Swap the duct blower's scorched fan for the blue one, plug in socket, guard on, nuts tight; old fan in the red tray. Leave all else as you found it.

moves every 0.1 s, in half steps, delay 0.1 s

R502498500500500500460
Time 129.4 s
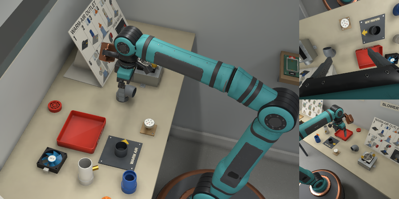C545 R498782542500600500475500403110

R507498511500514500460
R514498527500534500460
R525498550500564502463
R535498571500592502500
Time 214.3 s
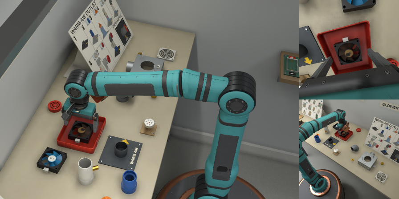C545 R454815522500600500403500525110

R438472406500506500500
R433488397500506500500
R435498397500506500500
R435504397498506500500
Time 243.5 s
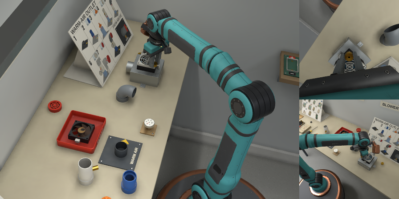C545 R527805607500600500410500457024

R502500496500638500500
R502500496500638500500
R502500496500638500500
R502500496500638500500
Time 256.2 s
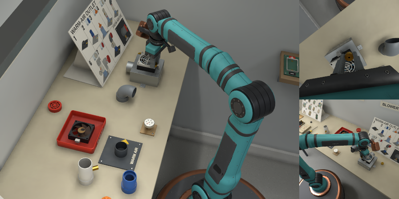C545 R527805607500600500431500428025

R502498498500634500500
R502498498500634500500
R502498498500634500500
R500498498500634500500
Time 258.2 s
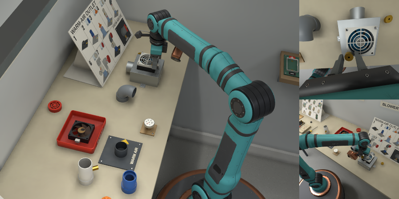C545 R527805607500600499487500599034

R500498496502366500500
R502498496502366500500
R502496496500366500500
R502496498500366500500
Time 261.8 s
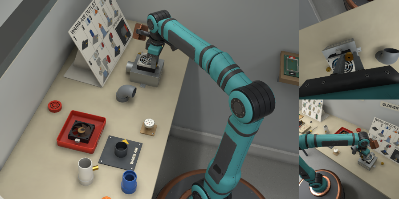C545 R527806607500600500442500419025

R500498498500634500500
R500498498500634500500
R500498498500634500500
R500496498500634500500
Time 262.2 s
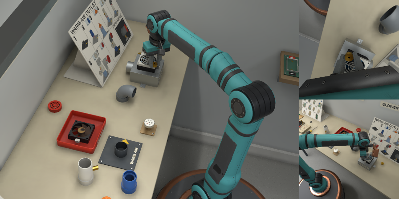C545 R527806607500600500401500486025

R502498498500634500500
R502498498500634500500
R502496498500634500500
R502496498500634500500
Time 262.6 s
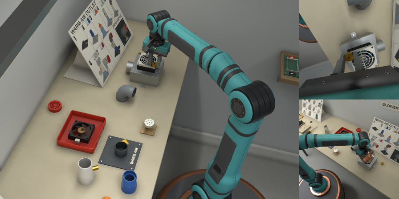C545 R527806607500600500416500554025

R502496498500634500500
R502496498500634500500
R502496498500634500500
R502496498500634500500
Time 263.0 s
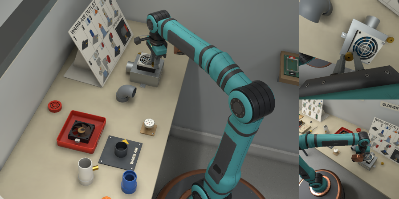C545 R527806607500600500481500598025

R502496498500634500500
R502496498500634500500
R502496498500620500500
R502496498500580500500
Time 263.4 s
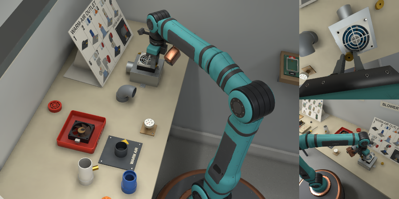C545 R527806607500600500556500583025

hold
hold
hold
R502496498502456500510
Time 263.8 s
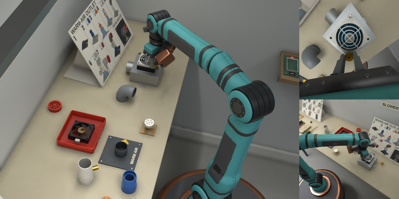C545 R527806607500600500569500572025

R502496498502410500509
R502498498500374500500
R500498496500366500500
R500498498500366500500
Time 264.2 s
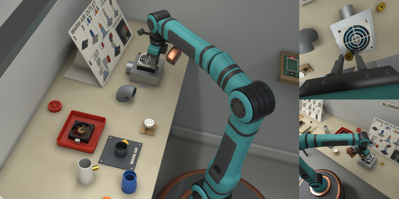C545 R527806607500600500505500600034

R500498496500366500500
R502498498500366500500
R502498498502366500500
R502498498502364500500
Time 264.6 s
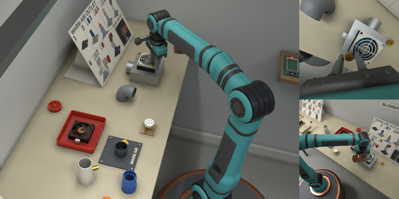C545 R527806607500600499439500579034

R502496496502364500500
R500498498500366500500
R500498498500366500500
R500498498500366500500
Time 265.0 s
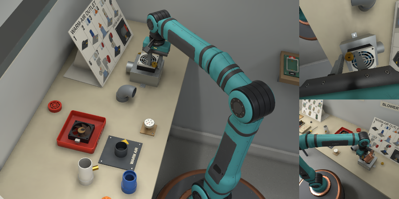C545 R527806607500600499400500510034

R502496498502366500500
R502496498502366502500
R502498498500366502500
R502498496500366500500
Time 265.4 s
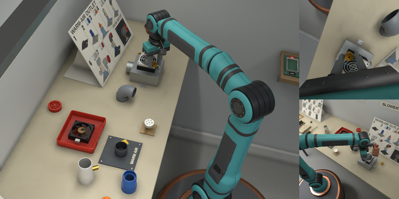C545 R527806607500600500424500434034

R502498496500366500500
R502496498500366500500
R500498498500366502500
R500498498500380500466
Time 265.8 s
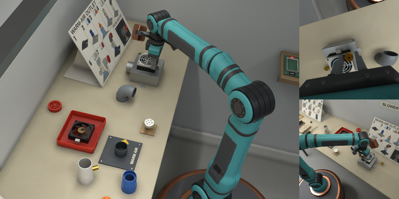C545 R527806607500600500505500400034

R500498498500454500500
R502496498500540500500
R502496498500608502500
R502496498500630502500
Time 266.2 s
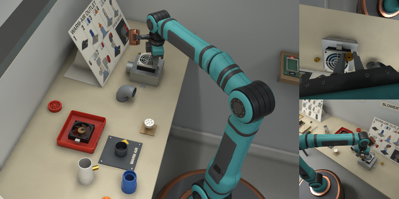C545 R527806607500600500495500400024

R502496498500634500500
R502496498500634500500
R502496498500634500500
R502496498500634500500
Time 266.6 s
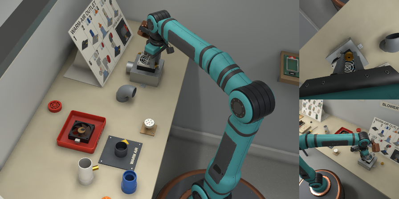C545 R527806607500600500418500443024

R502496498500632500500
R502496496500632500500
R502496496500632500500
R502496496500634500500
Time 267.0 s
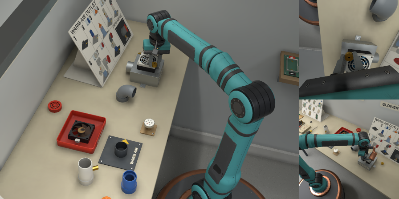C545 R527806607500600500400500509024

R500496498500634500500
R500496498500634500500
R500496498500632502500
R500496498500632502500
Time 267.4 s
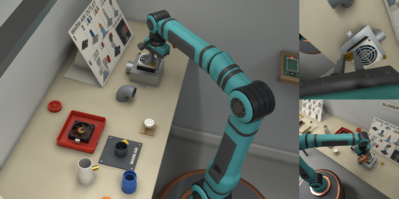C545 R527806607500600500437500578024

R500496498500634502500
R500496498500630500500
R502496498500608500500
R502496498500580500500
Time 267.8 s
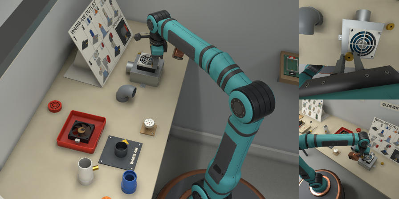C545 R527806607500600500508500600026

R502496498500546500500
hold
hold
hold
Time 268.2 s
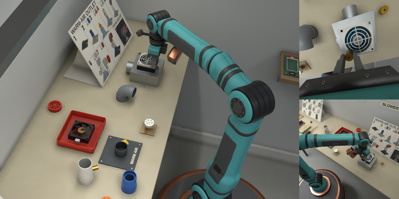C545 R527806607500600500527500596024

R500498498500526502500
R500498498500550502500
R502498498500570500500
R502498498500572500500
R502498498500552500500
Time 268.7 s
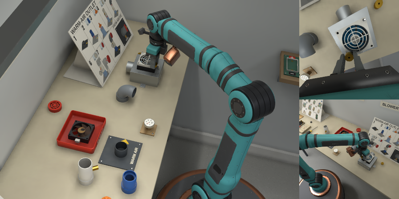C545 R527806607500600500552500585026

hold
hold
R502498498500502500500
hold
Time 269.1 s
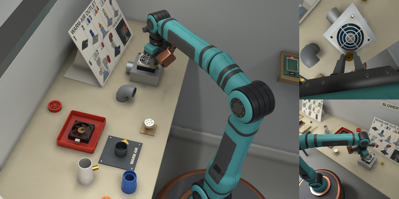C545 R527806607500600500566500575025

hold
R502498498500500500517
hold
hold
hold
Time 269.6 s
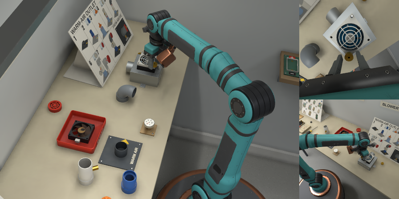C545 R527806607500600500566500575042

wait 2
R500478500
R497460508500494500504
R488452535500460500500
R479460567500422500500
R472474588500390500500
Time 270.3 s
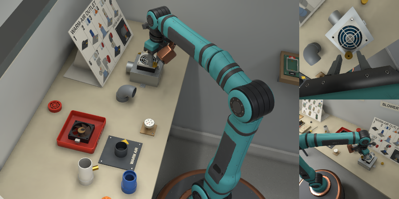C545 R526800611500600500557500582046

R472484592500380500500
R472492588502376500500
R472496582502376500500
R472502580502376500500
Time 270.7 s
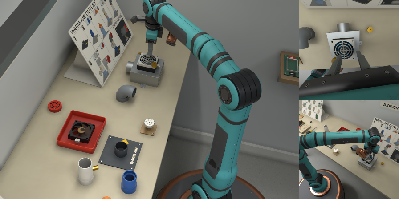C545 R521798627500600499489501599046

R475506578502376500500
R477518577502376500500
R477530573502376502500
R480550563500376500500
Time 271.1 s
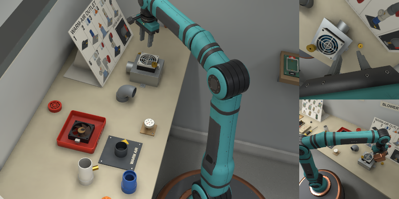C545 R515800642500600500418500558046

R482564553500376500500
R487580539502378500500
R492584526502384502500
R497576514502410502500
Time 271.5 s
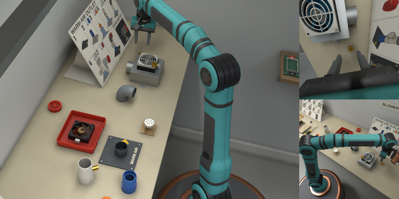C545 R513812650500600499400500496046

R500558504502440502500
R500534500502470500500
hold
hold
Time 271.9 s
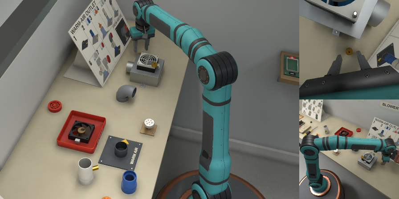C545 R512822651500600500408500462046

hold
R502512498
R500528498
R500538498
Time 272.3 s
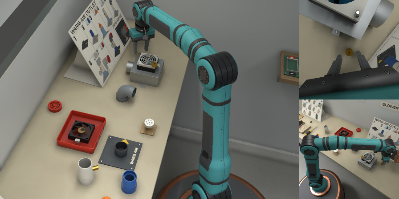C545 R512824652500600500408500461046

R500536496
R502522496
R502510496
hold
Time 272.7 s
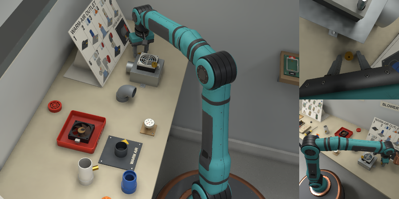C545 R512829651500600500408500461046

hold
R500498498500500500460
R502496498500500500460
R502496498500500500460
R502496498500500502475
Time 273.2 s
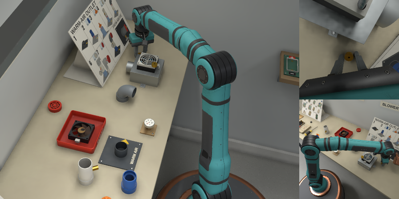C545 R512829651500600500408500461025

hold
hold
hold
hold
R500478498500484500500
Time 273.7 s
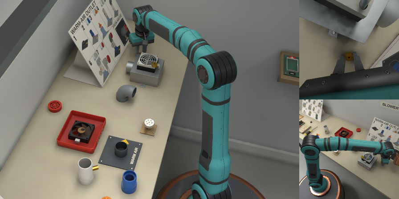C545 R512829651499600500408500461024

R500460498500464500500
R500440498500432500500
R502432498500406500500
R502430496500388500500
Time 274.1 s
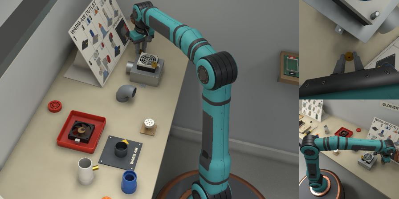C545 R512820651500600500432500427024

R502434496500382500500
R503436492500382500500
R501440490500382500500
R501440486500382500500
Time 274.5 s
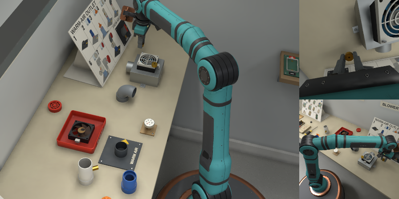C545 R512811651500600500487500401024

R503444482500380500500
R504446476500380500500
R504450468500380500500
R503460460500382500500
